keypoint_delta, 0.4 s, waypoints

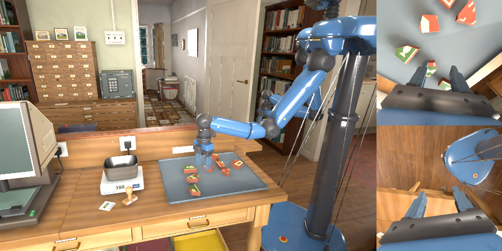R 543 548 1530, 0 100 0, 53 0 -85, 65. L 75 553 978, 1 100 0, 66 0 -75, 54. Base. Camera 642, 0 34 94, 100 0 0

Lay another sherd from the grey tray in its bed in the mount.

R500500500 L456517490499499499498499497 B500500500
